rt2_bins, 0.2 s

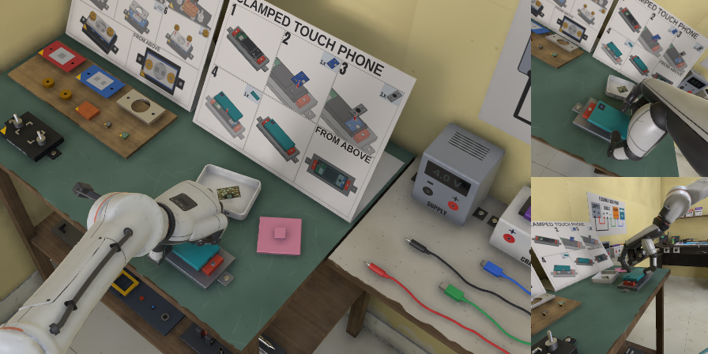R 480 311 34, -2 14 -99, 98 20 1, 31, tips 22 31 159, 23 102 160, 9 64 89, -14 61 79, -32 60 72. Camera 179 -301 1050, 39 48 -78, 78 -63 0

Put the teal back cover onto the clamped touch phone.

0 128 127 131 120 127 128 192 127 127 131 128 129 131 128 128 128 128 128 128 128 128 128
